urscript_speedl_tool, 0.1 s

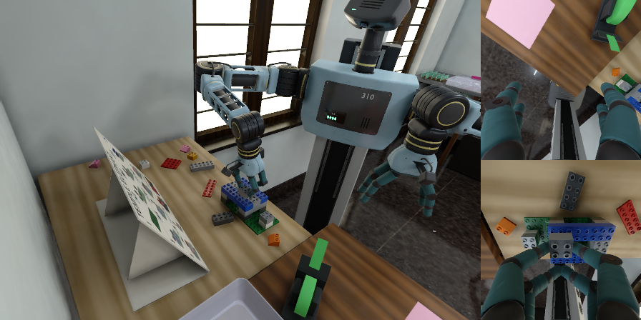R 71 507 661, 13 98 15, -64 -3 76, 25, tips 19 -20 130, 19 21 131, -19 5 126, -19 -5 126. L 378 372 474, 0 100 0, -97 0 25, 112, tips 19 66 131, 19 -66 131, -19 -66 131, -19 66 131. Base. Camera 624, 4 53 85, 100 -8 0

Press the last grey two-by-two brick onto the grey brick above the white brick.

speedl(in_tool([-0.053, -0.159, 0.086, 0.00, 0.00, 0.00]), a=5) # right
rq_move(233) # right
set_thumb([0.000, 0.000, 0.000]) # right
set_index([0.000, 0.000, 0.000]) # right
set_middle([0.000, 0.000, 0.000]) # right
set_ring([0.000, 0.000, 0.000]) # right
speedl(in_tool([0.000, 0.000, 0.000, -0.02, 0.00, 0.00]), a=5) # left
rq_move(0) # left
set_thumb([0.000, 0.000, 0.000]) # left
set_index([0.000, 0.000, 0.000]) # left
set_middle([0.000, 0.000, 0.000]) # left
set_ring([0.000, 0.000, 0.000]) # left
set_base([0.000, 0.000, 0.00])
